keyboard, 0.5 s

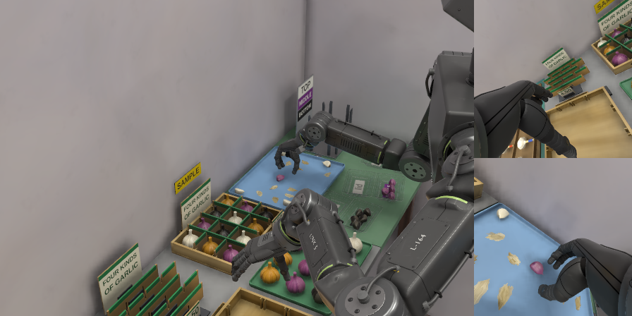R 128 985 1572, -2 100 2, -74 -3 68, 36, tips 13 15 104, 20 64 105, 5 63 105, -8 34 55, -18 33 50. L 29 835 933, 0 100 0, 98 0 -22, 81, tips 13 10 103, 18 -89 104, 3 -90 105, -11 -90 102, -24 -88 86. Base. Camera 1033, -1 52 86, 100 3 0

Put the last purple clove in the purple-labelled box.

R> a9 f4 w1 x1 thumb 0 2 0
